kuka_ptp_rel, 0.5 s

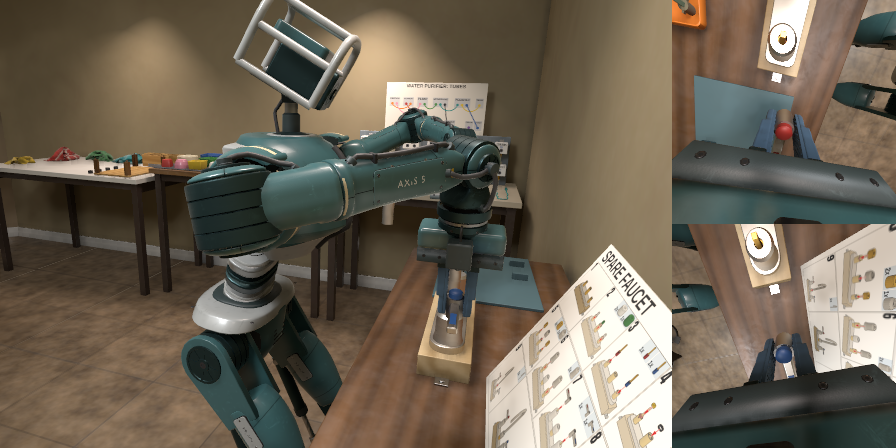R joints 115 66 -102 113 108 -91 -43, 399 -275 183, 0 12 -99, 100 0 0, 23. L joints 123 53 -111 123 113 -78 -26, 366 176 172, 0 -13 -99, -100 0 0, 23. Torso joints 359. Base. Camera 410 -904 458, -28 92 -26, 95 30 3

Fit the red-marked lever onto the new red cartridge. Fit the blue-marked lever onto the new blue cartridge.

R: PTP_REL {A1 0.48, A2 -19.87, A3 0.54, A4 1.63, A5 1.14, A6 3.35, A7 19.54}
R: GRIP(0.9)
L: PTP_REL {A1 -0.93, A2 -19.90, A3 2.27, A4 -9.49, A5 2.48, A6 0.86, A7 8.74}
L: GRIP(0.8)
